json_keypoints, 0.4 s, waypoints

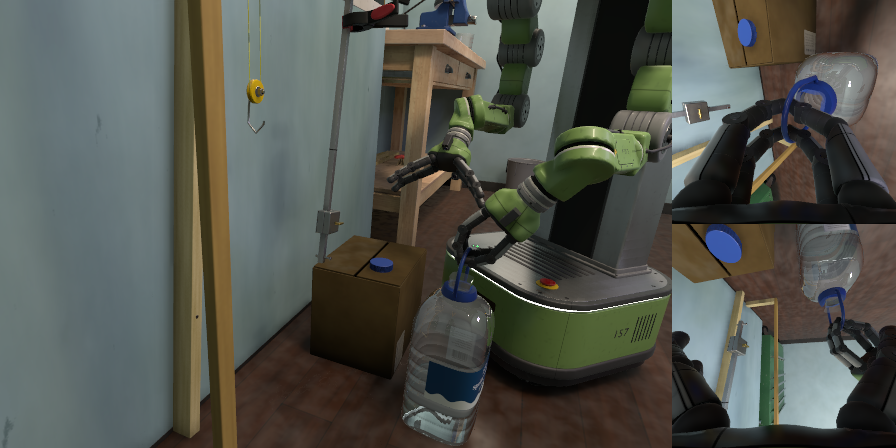R 401 9 443, 59 42 -69, -57 82 0, 126, tips 18 -101 127, 18 102 129, -18 102 129, -18 -102 129. L 433 178 379, 37 -50 -79, -47 63 -62, 0, tips 18 6 147, 18 -2 144, -18 -1 145, -18 7 148. Camera 922 765 657, -35 -89 -31, -94 35 4
{"right": {"points": [330.2, -41.0, 525.4, 443.2, -50.9, 442.5, 359.5, 68.9, 442.9], "thumb": [18.4, -101.1, 127.0], "index": [18.4, 102.1, 128.8], "middle": [-18.4, 102.2, 128.8], "ring": [-18.4, -102.2, 128.8]}, "left": {"points": [388.3, 237.3, 473.0, 428.0, 184.2, 372.5, 437.4, 171.6, 384.8], "thumb": [18.2, 6.4, 147.1], "index": [18.4, -2.1, 144.4], "middle": [-18.4, -1.4, 144.6], "ring": [-18.4, 6.7, 148.2]}}

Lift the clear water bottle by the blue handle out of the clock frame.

{"right": {"points": [329.9, -41.1, 525.7, 442.8, -51.1, 442.8, 359.2, 68.7, 443.2], "thumb": [18.4, -101.5, 126.7], "index": [18.4, 102.4, 128.5], "middle": [-18.4, 102.5, 128.5], "ring": [-18.4, -102.5, 128.5]}, "left": {"points": [366.5, 262.5, 466.0, 407.0, 210.1, 365.4, 416.7, 197.7, 377.7], "thumb": [18.8, -28.5, 121.8], "index": [18.4, 37.2, 111.0], "middle": [-18.4, 38.5, 109.6], "ring": [-18.4, -41.6, 106.4]}}
